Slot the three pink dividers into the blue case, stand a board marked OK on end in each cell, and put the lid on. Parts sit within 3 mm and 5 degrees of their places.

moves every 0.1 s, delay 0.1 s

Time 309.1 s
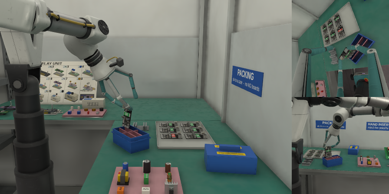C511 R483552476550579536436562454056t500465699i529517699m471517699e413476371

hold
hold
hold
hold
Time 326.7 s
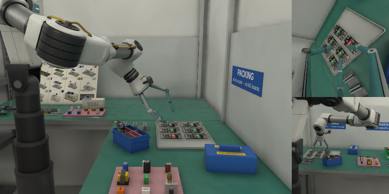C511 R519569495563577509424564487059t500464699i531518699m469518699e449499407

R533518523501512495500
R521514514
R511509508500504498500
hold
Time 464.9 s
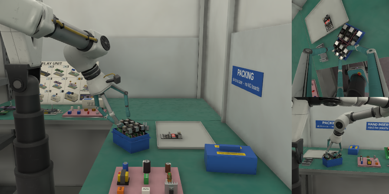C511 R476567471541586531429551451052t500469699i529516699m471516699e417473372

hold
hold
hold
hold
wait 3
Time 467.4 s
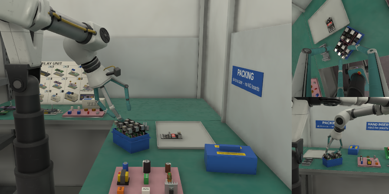C511 R477560470541586530429551451058t500465699i531518700m470518699e415470371

R521499464
R518505470499500499500
R512506480
hold
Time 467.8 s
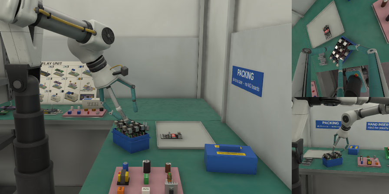C511 R484560459541586530430550450058t500465699i531518700m470518699e408468368

R501501498
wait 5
R498498502
hold
hold
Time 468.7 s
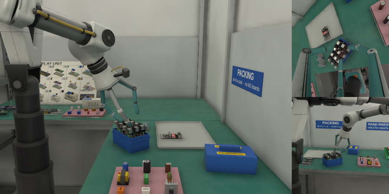C511 R485561457541586529430551450058t500465699i531518700m470518699e407468368

hold
R499504502
R499510502501500500500
R499515502
R499515502
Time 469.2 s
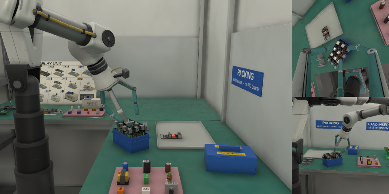C511 R484562457541586530430551450058t500465699i531518700m470518699e407469368

R500512502
R499508502
R499504501
Re499498500
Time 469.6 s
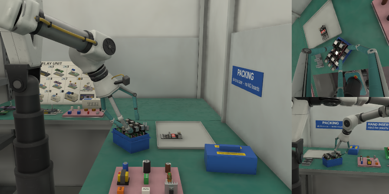C511 R485567458541586530430551450058t500465699i531518700m470518699e408470368

hold
hold
hold
R499500501t500502500i498499500m502498500
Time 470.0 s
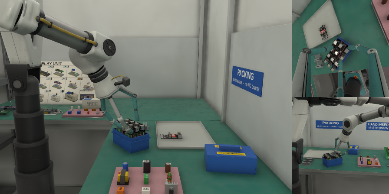C511 R485567457541586530430551450058t500465699i531518700m470518699e409470368

R499500501499501499500t500504500i496497500m504497500
Rt500504500i496497500m504497500
Rt500504500i500501500m500501500
Rt500499500i498500499m502500499
Rt500499500
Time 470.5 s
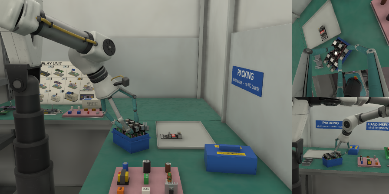C511 R485568457542586529430551450052t500469699i529516700m471515700e409470368

R502498503499499502500
R504496505497499504500
R508495507496498506500
R509494508495498506500
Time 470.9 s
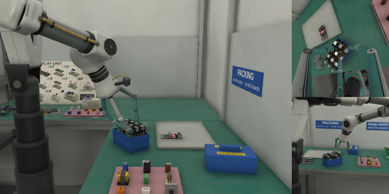C511 R485567458540587529429549449052t500469699i529516699m471516699e411470369

R506495507496499505500
R502496504498499504500
R497498501499500502500
R494499498
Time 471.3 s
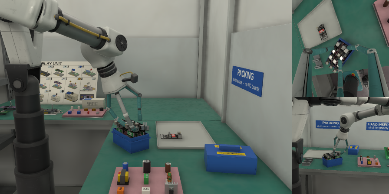C511 R487566459534591525427542446052t500469699i529516699m471516699e417470372

R493502497
R495503498
hold
hold
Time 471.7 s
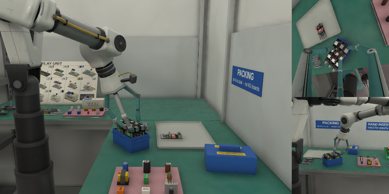C511 R486567458534591525427542446052t500469699i529516699m471516699e416470371

hold
hold
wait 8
R499497501t500499500i499500500m501500500
R499492501t500496500i501501500m499502500
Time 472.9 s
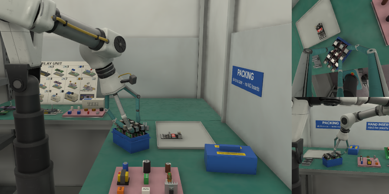C511 R486567458534591525427542446052t500469699i529516699m471516699e416470371

R499486501t500495500i502502500m497502500
R499484501m497502500
R499484501
R498486501
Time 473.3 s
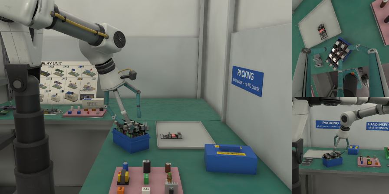C511 R486563458534591525427542446060t500464699i531518699m469518699e415469371

R498487501
R499491501
hold
hold
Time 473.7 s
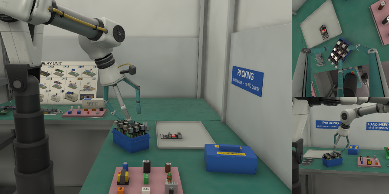C511 R486560458534591525427542446060t500464699i531518699m468518699e414468370

hold
hold
R495498506t500498500i501501500m499501500
R492498511
R484498521500500499500e506500503
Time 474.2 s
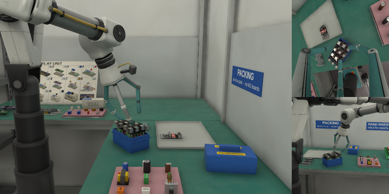C511 R486560458534591525427542446061t500463699i532518699m468518699e414468370

R479499528501501498500i501500500e509499504
R476500532e512502506
R478501530501501499500e512505506
R484502522e509506505
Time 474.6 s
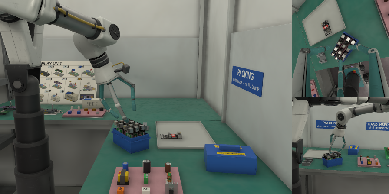C511 R480560466535590525427543447063t500462699i533519699m468519699e418468372

R490502514e505502502
R495501507
R497500503
hold
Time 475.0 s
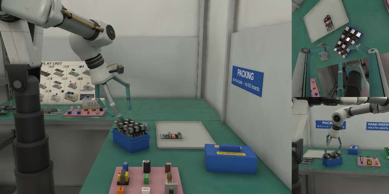C511 R476561472536590526427544447063t500462699i533519699m468519699e421469374

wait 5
R499499501
hold
hold
R499505501
R499510501
R499515501
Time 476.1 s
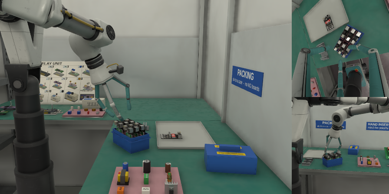C511 R476561472536590526427544447063t500462699i533519699m468519699e421469374

R499515501
R499512501
R499508501
R499504501
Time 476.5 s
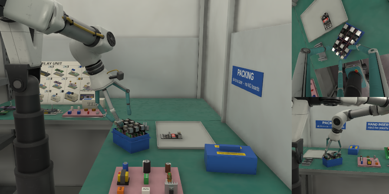C511 R476566472535590526427544447063t500462699i533519699m468519699e422471374

hold
hold
hold
R499499501500501500500t500502500i498499500m502499500
Rt500508500i496498500m507496500
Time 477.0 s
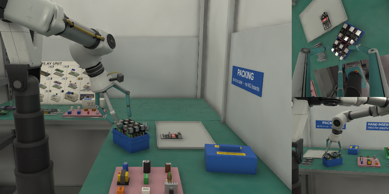C511 R476567472535590526427544447063t500462699i533519699m468519699e422472375

Rt500509500m504498500
Rt500504500i496498500m504498500
Ri498499500m502499500
hold
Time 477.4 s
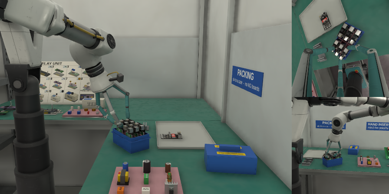C511 R476567472536590525427544448052t500470699i530517699m472516699e422472375

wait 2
R499497502
R500495502
R500495501500499500500
R501496499500498500500
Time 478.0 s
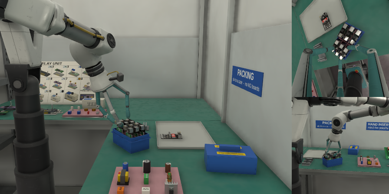C511 R476567472536590525427544448052t500469699i530517700m472516699e422472375

hold
R500500499
R499502500
R499503501
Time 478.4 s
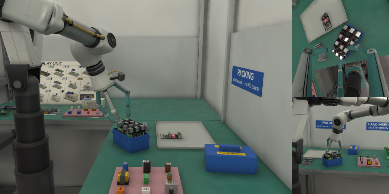C511 R476566471535590526427544447052t500469699i530517700m472516699e422471374

hold
hold
hold
hold
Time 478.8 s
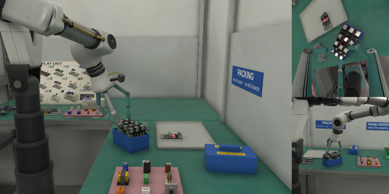C511 R476567471535590526427544447052t500469699i530517700m472516699e422472374

hold
hold
hold
hold
hold
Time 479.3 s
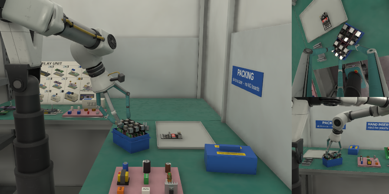C511 R476567471535590526427544447052t500469699i530517700m472516699e422472374

hold
hold
R499498501
R499497501t500499500i499500500m501500500
R498492501t500496500i500501500m499501500
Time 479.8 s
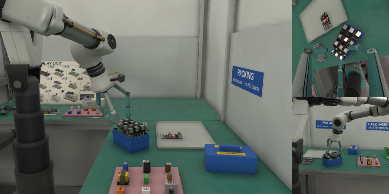C511 R476567471535590526427544447052t500469699i530517700m472516699e422472374

R498487501t500495500i501501500m497502500
R498484501t500496500m497502500
R499484501i501501500
R500485501
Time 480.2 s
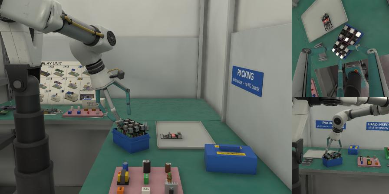C511 R476564471535590526427544447058t500465699i531518700m469518700e421471374

R500487502
R499491502
hold
hold
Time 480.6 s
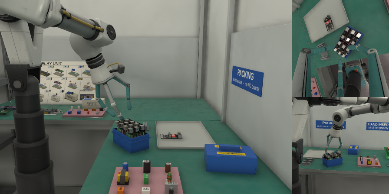C511 R476560471535590526427544447060t500464699i531518700m469518700e420469373

hold
R503496499499501499500t500497500i503501500m498502500
R509494496499504498500t500491500i508504500m493504500
R523493489499507497500t500486500i512507500m488507500
R536494483499511496500t500484500i514508500m486508500e501495500
